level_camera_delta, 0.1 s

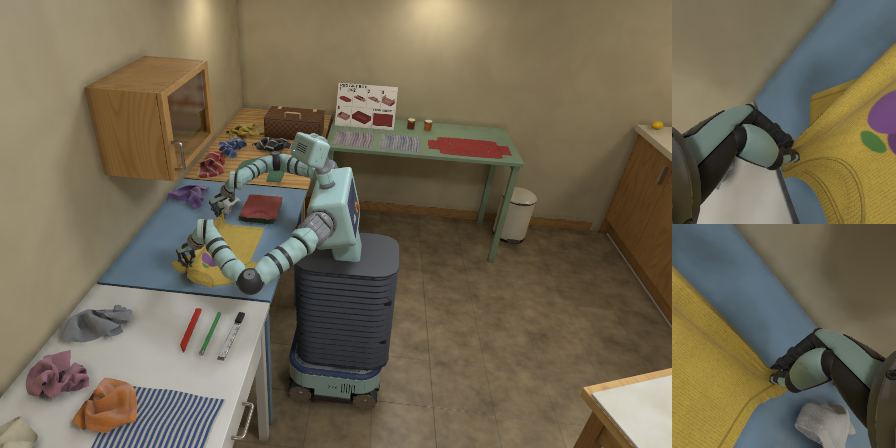R -487 1156 1863, 2 100 1, -99 2 10, 0, tips 12 30 105, 18 40 105, 3 39 105. L -525 1154 1486, 2 100 0, 99 -2 -11, 0, tips 12 -28 105, 18 -40 105, 3 -41 106. Base. Camera 1227, 3 54 84, 100 -5 0

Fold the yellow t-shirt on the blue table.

R518482498499500498500t506538478i496476485m502487491 L517481498500500498501t506460477i496525484m501515490 B500500500
